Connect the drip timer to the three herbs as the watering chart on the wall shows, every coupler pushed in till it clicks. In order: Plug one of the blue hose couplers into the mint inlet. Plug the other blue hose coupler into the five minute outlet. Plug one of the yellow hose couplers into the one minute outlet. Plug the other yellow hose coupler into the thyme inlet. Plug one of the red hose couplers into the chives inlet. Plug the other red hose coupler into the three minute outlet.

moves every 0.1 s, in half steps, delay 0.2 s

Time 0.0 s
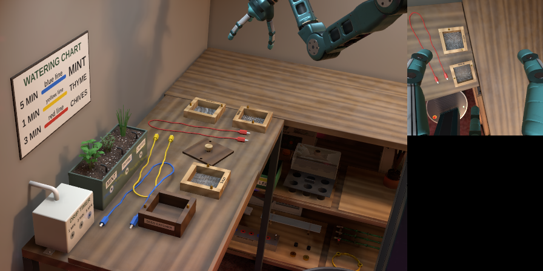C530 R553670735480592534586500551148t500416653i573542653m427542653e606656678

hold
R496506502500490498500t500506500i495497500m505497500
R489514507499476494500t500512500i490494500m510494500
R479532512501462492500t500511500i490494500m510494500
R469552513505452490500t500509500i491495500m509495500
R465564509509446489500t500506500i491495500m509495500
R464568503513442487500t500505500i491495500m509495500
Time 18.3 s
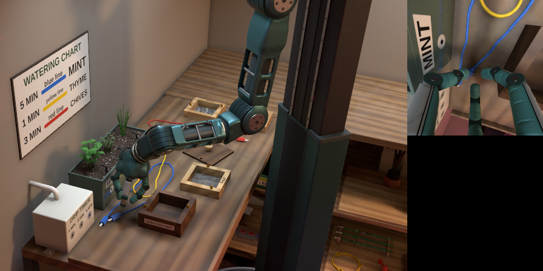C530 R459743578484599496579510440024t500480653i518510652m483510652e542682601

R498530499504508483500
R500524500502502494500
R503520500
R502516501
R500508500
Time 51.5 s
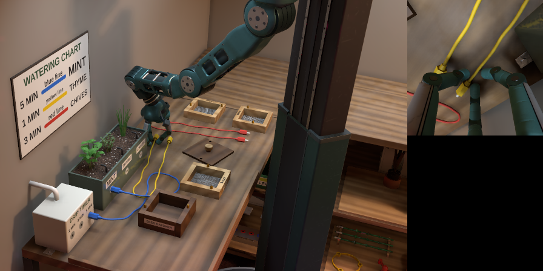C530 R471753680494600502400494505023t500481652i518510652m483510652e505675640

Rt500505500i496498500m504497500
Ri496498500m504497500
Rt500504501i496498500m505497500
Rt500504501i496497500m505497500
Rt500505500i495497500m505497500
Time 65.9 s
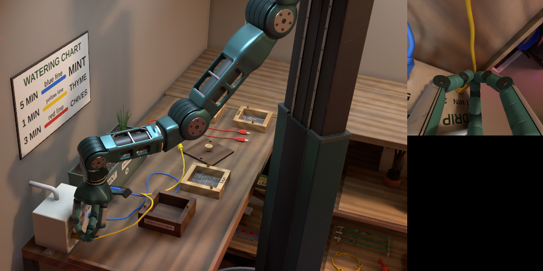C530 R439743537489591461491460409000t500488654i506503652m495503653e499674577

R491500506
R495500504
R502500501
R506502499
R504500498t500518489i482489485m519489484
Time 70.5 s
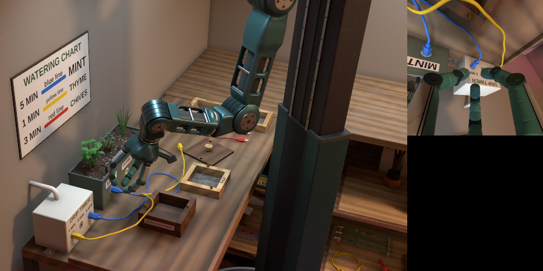C530 R460722575455587482474468409024t500480652i518510652m482510652e538680600

R531508620502528494500
R528510620503528492500
R529510618501530491500
R528510620501532491500
R528512620501534491500
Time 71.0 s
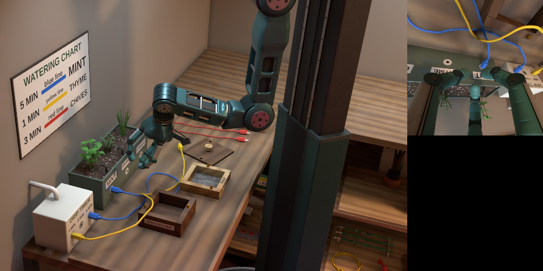C530 R468725609457590494450470419024t500480652i518510652m482510652e548681605

R528514620501536488500
R528516620501538488500
R528516620501542488500
R528518620501546488500
R528520617501548491500
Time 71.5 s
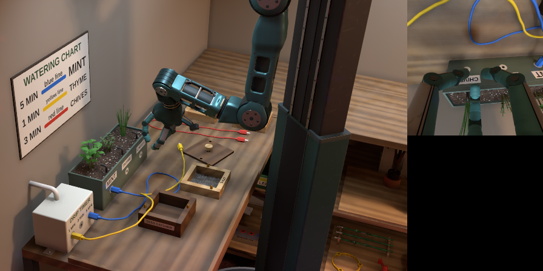C530 R476728638465593505426475438024t500480652i518510652m482510652e546681605

R526522606502550494500
R523522597502552497500
R518520581500552500500
R513518565499548504500
R507516546500542507500
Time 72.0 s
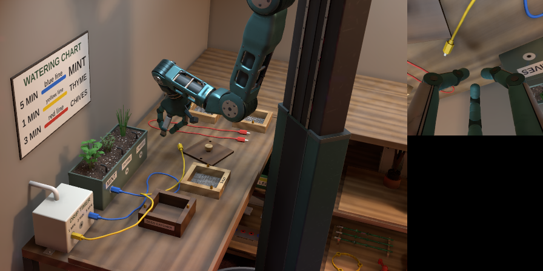C530 R484734670476595520404479483024t500480652i518510652m482510652e533679616

R504512530499532509500
R501506513501518506500
hold
hold
R501500498
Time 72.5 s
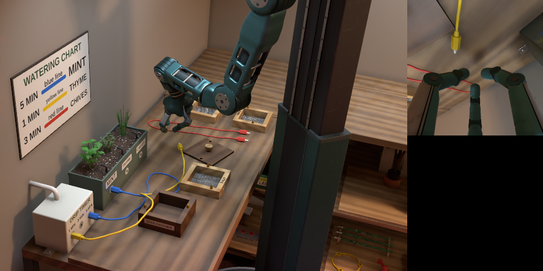C530 R485737677477594525404474507024t500480652i518510652m482510652e531678620

R505502496498496499500t500497500i502501500m498501500
R518508488493484493500
R531516480488472489500t500498500
R533520477486468488500
R528520481488468486500
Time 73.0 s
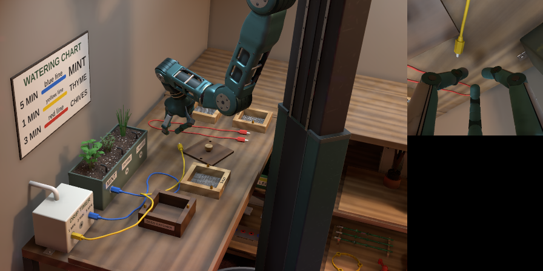C530 R489739675478596518402478497028t500477652i519511652m481511652e533678619

R520522485488468486500
R515526489488468486500
R509526494489468488500
R504522498490472490500
R501516498495484494500
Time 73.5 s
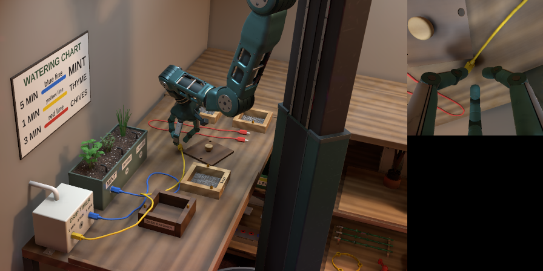C530 R494745670486599502405488472028t500477652i519511652m480511652e533678619

R501514498
R500512500
R500512500
R500510500
R500510500
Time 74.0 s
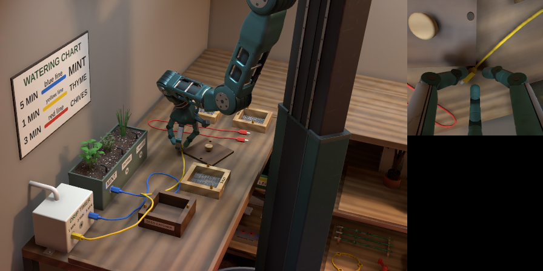C530 R495750670490599498408490463028t500477652i519511652m480511652e531678620

hold
R498502499
R490500498
R481500496
R476500496
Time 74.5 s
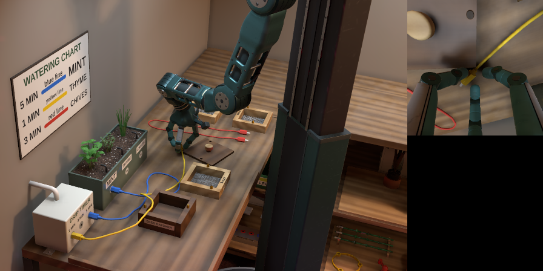C530 R494751670490599498408490463028t500477652i519511652m480511652e531677621

R477500494
R479500495
R482494497
R491482499
R502476497502502501500i499500500
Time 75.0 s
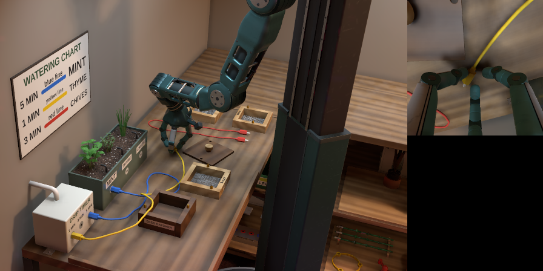C530 R488751669490600498408490463028t500477652i519511652m480511652e527676622

R516484487511506505500t500506498i492495497m508496497
R528494478520508509500t500502500i498499500m502499500
R530496475524510512500t500507497i491495496m509495496
R525498478520510509500t500498501i503502501m498501501
R514500488511506505500t500498501i503502501
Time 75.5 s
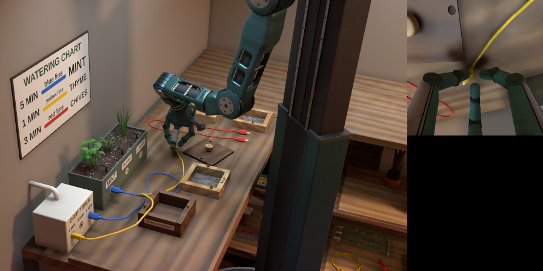C530 R492747665485598511406489467019t500481651i515509651m485509651e537679613

Rt500497502
R498500503
hold
hold
R493500510495490497500t500498500i501501501m498501501
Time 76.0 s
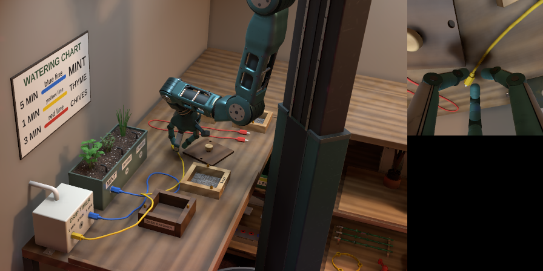C530 R494747664483597516406488469024t500480653i518510652m483510652e540680610

R485502521489480492500t500496500i503502501m496502501
R483504525485474490500i503502500
R486504520484474491500
R491504513486474492500
R497504508489476492500
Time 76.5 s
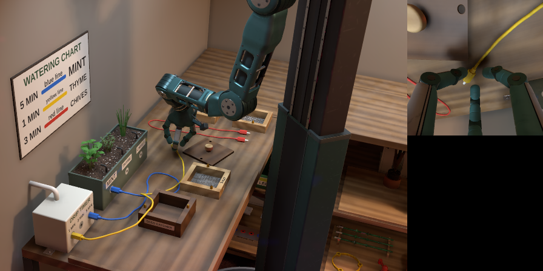C530 R491748668487599503412490454031t500476653i520512652m479512653e533679617

R499506502493486495500
R500508500
R500512500500500500500
R499512502
R500512500
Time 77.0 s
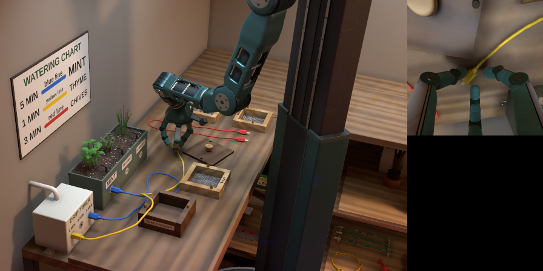C530 R490750669491600496417490445032t500476653i521512652m479512653e531678620

R500510500
R500506500
R498502499
R487500494
R480498491
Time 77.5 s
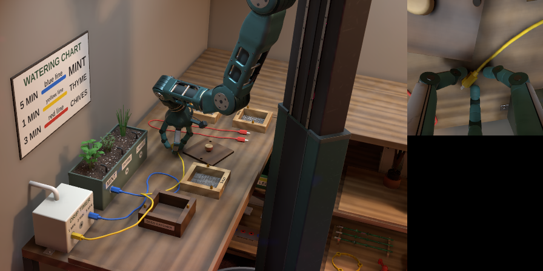C530 R490752669491600496417490445032t500476653i521512652m479512653e530677620

R485486494
R500474497t500503500i498499500m503498500
R516478492509508504500t500503499i497498499m504498498
R526490484520516509500t500510496i489493495m513493494
R529494479525520513500t500501500i499500500m501499500
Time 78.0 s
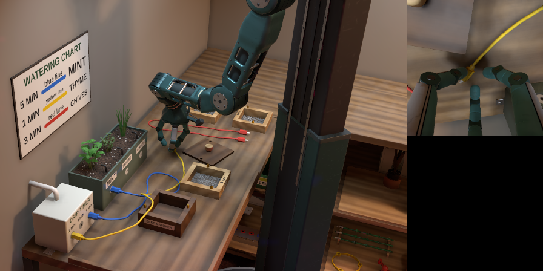C530 R489748667490599500416491447028t500478652i520511652m481511653e531678618

R527494482524518512500t500507498i492496497m508495497
R517496490515512506500t500497502i504502503m495503503
Rt500503499i495497498m505497498
Rt500496502i504502503m495503503
hold
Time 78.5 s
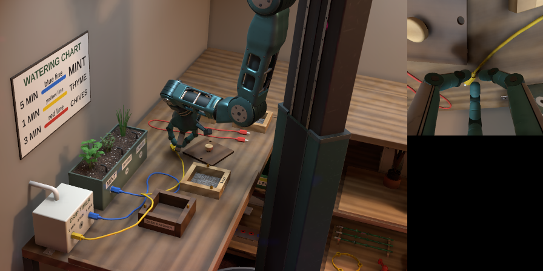C530 R494747664483597518410492457016t500482651i514508651m486508651e541680609

R498500499498498499500m495503502
R494502498495494489500
R490504498491488479500i501501500
R487506501487486474500
R489506502485486472500
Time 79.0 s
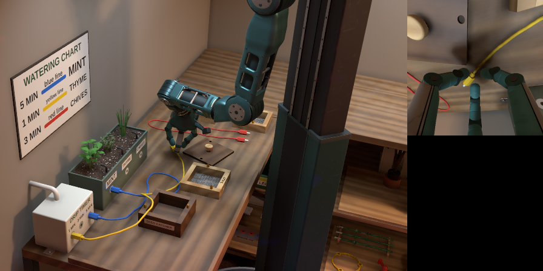C530 R493747664488598515411496454023t500480653i517510653m483510653e540680611

R492506501485486472500
R496508499488486475500
R498514499493492485500
R498520499
R501520498500500500500
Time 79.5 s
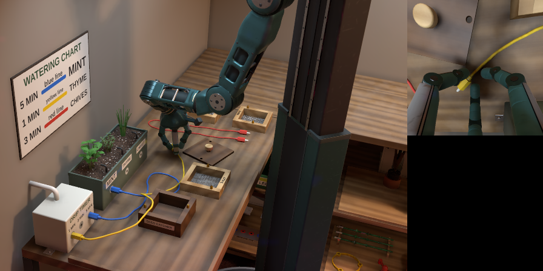C530 R491749664511599503419511442024t500480653i518510653m482510653e526677618

R500516500
hold
R503506500
Rt500503500i497499500m500500501
Rt500505500i496497500m502499501
Rt500505500
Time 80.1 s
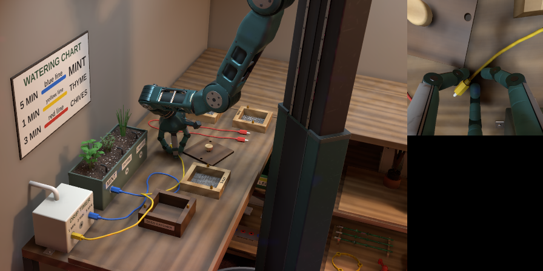C530 R491753664512599502419511442023t500480653i518510652m484509651e523676620

Rt500505500i496497500m503498501
Rt500505500i496497500m503498501
Rt500505500i496497500m503498501
Rt500506500i495497500m503498501
R503506500t500507499i495497499m504498500
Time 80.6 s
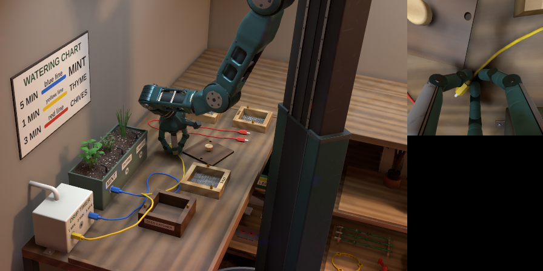C530 R491753664511599502419511442013t500486653i513508653m487508652e524676620

Rt500508499i494497499m504498500
Rt500503498i494496499m501500500
hold
Ri493496499
Ri493496498
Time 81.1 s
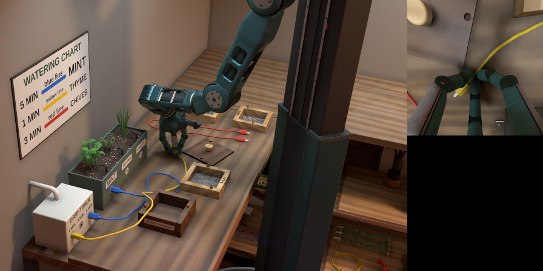C530 R491752664511599502419511442007t500489655i511506654m490506653e523676620

Ri493496499
Ri493496499
Ri493496499
Rt500506497i493496495m505497497
Rt500514493i483490488m516491491
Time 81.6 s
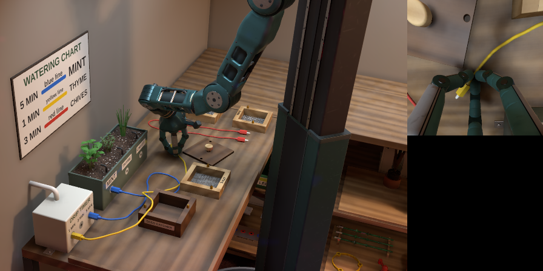C530 R491752663512599502419510442005t500488654i508504654m489506653e523676620

Rt500522488i475486480m524486483
Rt500524486i474485478m524486482
hold
hold
hold
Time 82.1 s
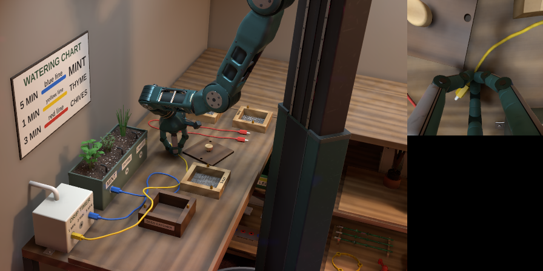C530 R491753664512599502419511442000t500490653i504503652m494504651e523676620

hold
hold
hold
hold
hold
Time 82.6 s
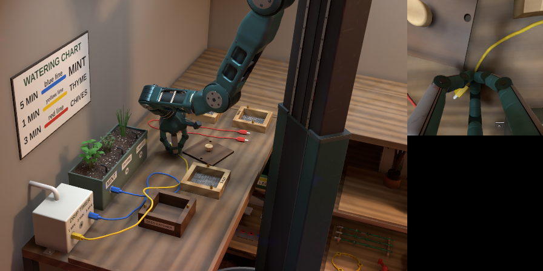C530 R491753664512599502419511442000t500490653i504503652m494504651e523676620

hold
hold
R501488496505494511500
R499468487509486521500
R499450477514478529500t500520488i476486481m521488485
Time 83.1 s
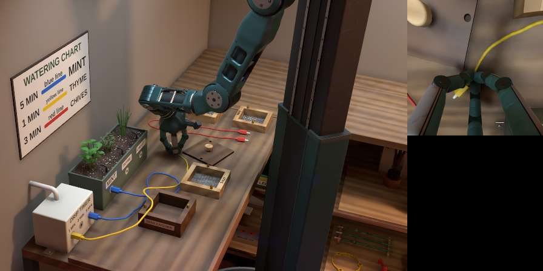C530 R491753664512599502419511442000t500490653i504503652m494504651e523676620

R496442463517472534500t500518490i478487484m518489487
R496440443519468533500t500520488i476486481m521488485
R491446425518464527500t500522486i474485478m523487482
R484464408515460518500
R481486399509458504500
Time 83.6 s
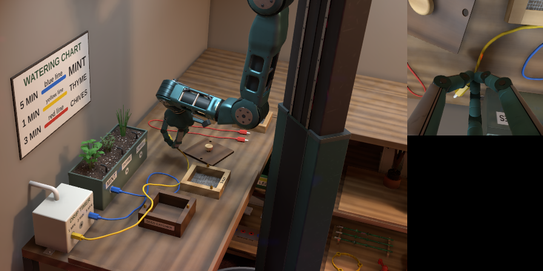C530 R490740656484598515432500426000t500490653i504502652m493504651e546681606

R477508398501460488500
R470524403494462477500
R464530416489466468500
R460530428485470462500
R459524444480474462500
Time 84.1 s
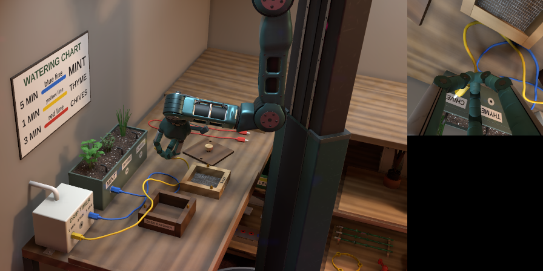C530 R484737630480597513464505407000t500492652i504502652m494504651e555680605

R458518458481478465500
R464512472485484470500
R469506481487488476500t500519489i476486481m520488485
R484502491492494487500t500517490i478487483m519489487
Rt500511494i485491490m512493493
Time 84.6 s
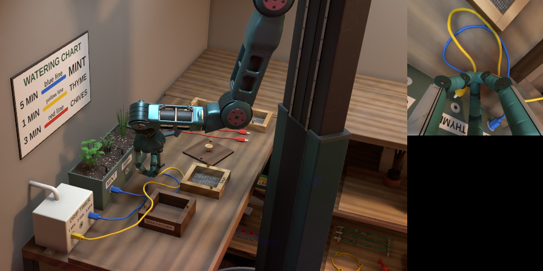C530 R474744615512599497487498401000t500492652i504502652m494504651e530679604

Rt500510495i487493492m509495494
hold
R500500500t500510495i485491490m511494493
Rt500512493i482490487m514492491
Rt500515492i480488485m516490489
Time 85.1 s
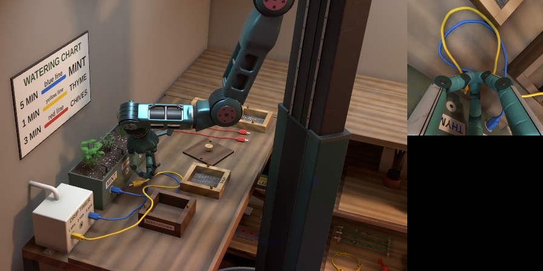C530 R472744614518598494489496401000t500492652i505503653m493504651e525678604

R500498500500500503500t500515491i479488484m517490488
R507492500504494512500t500509494i487492489m511494492
R513482499507486525500t500496498i501501496m498501498
R511472508509478536500t500488501i512507500m490506502
R505466518510474541500t500487501i513507501m489507502
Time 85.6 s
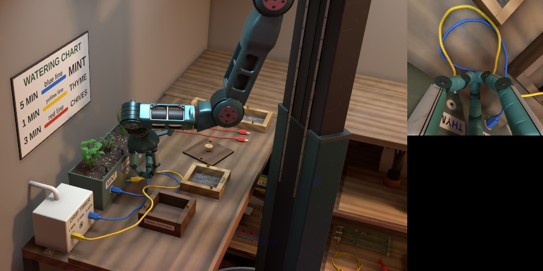C530 R473743614514599495491496400000t500493652i505503653m494504651e528678603

R494468525513472541500t500491502
R485476528514470539500i505503501
R481496523513474534500
R484512516512480525500
R491514509508488513500
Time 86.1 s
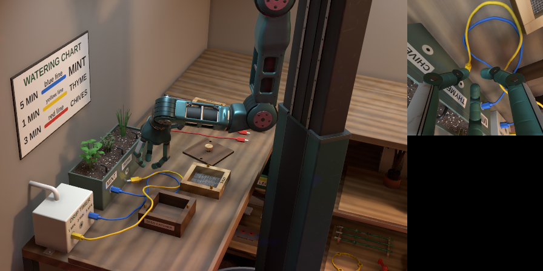C530 R471735619478598505515508401024t500479653i517510653m483510652e552681605

R498506503502496504500
hold
hold
R499512477498500489500t500496500i503502500m497502501
R497524459494500477500
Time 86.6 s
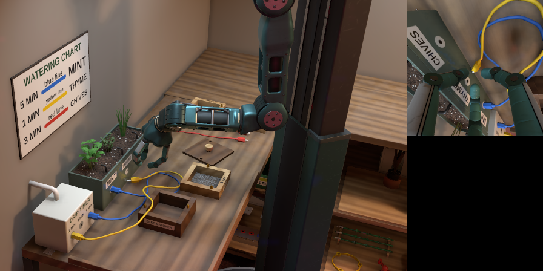C530 R469737622467594507523515404024t500479653i518510653m482510652e558680605

R494532457494498471500m497502500
R494538464493498468500m499501500
R494540474493498468500
R496536485494498471500
R499526494495500482500
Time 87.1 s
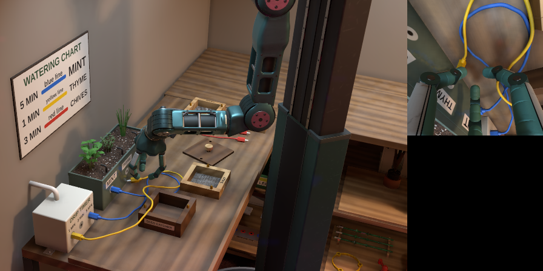C530 R468745612489599502527505404032t500475653i521512653m479512653e543680604

R501516498
R500512500500500500500
R500510500
R500510500
R500512500
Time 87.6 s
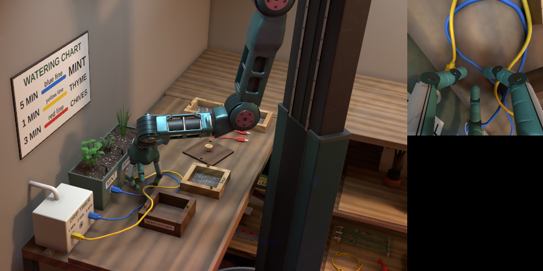C530 R468751611500600500527500404032t500475653i521512653m479512653e537680603

R500508500
R502502501
R513500502
R525500503
R530500502
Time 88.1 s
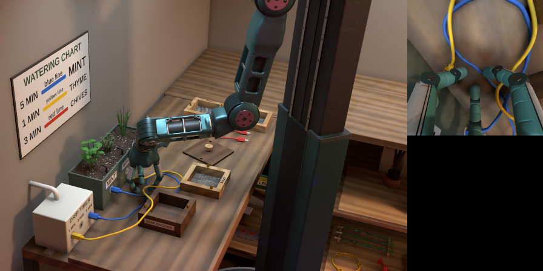C530 R469753611500600500528500404032t500475653i521512653m479512653e538680603

R530500502
R529500504
R528498502
R514484500
R499472502t500504500i497498500m503498500
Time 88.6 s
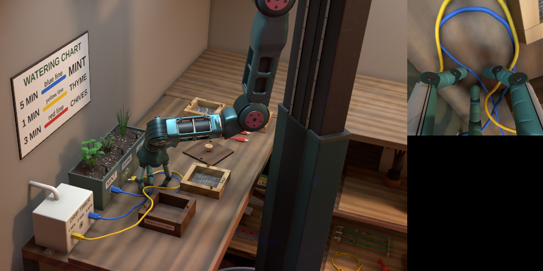C530 R477753612500600500527500404032t500475653i521512653m479512653e546681604

R485474514501500508500t500506498i494496497m506496497
R476484527505500518500t500514494i483490492m517490492
R476490534505500521500t500502499i497498499m503498499
R474490533505500521500t500506498i492496497m508496497
R474490533505500521500t500494503i508505504m492504504
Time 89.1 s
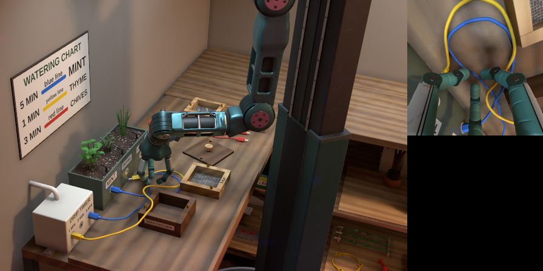C530 R475748615493600501527503404017t500482651i514508650m486508650e549681605

R476490530505500521500
R487494518
R495498507t500498501
hold
hold
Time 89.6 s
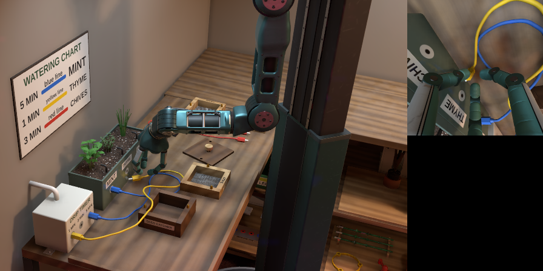C530 R469745623477597505526511404021t500480652i516509652m484509652e552681605

R494504498502500511500
R488508499505498521500
R493512500507498522500
R497512500507498522500
R498514499
